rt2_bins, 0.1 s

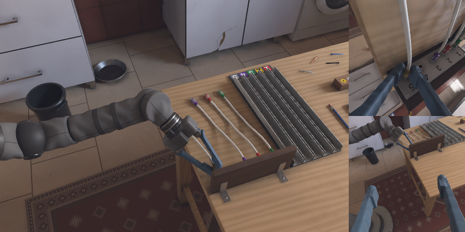R 536 -273 255, 28 79 -54, 94 -34 -1, 124. L 721 115 39, 42 -69 -59, 76 -9 65, 11. Camera 436 -269 813, 26 60 -76, 90 -43 -3

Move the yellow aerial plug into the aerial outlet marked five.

0 128 128 128 128 128 128 0 128 127 128 128 128 128 254
